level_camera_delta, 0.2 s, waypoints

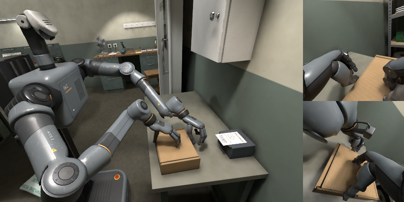R 29 504 520, 3 100 -1, 99 -3 -15, 96, tips 14 -8 123, 29 101 125, 6 107 124, -17 101 121. L 186 528 520, 3 91 -42, -89 22 40, 11, tips 17 -30 124, 24 -58 124, 6 -58 125, -13 -40 66. Base. Camera 589, -4 47 88, 100 8 0

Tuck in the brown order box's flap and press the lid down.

R499505501500499502497t500501500i500499501m500496501r500500500 L500501499500500500498t500497500i500500500m500500500r500500500 B500500500
